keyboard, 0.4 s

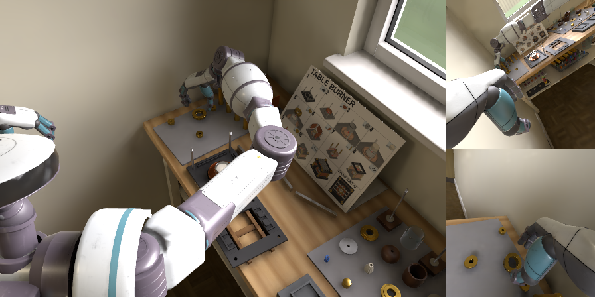R -99 1028 1142, -1 100 -1, -92 0 38, 68, tips 22 14 153, 33 102 155, 9 102 154. L -544 843 755, 0 100 1, -87 0 -48, 58, tips 21 -19 153, 30 -97 154, 6 -97 155. Base. Camera 1100, 0 75 66, 100 0 0

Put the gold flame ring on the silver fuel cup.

R> f2
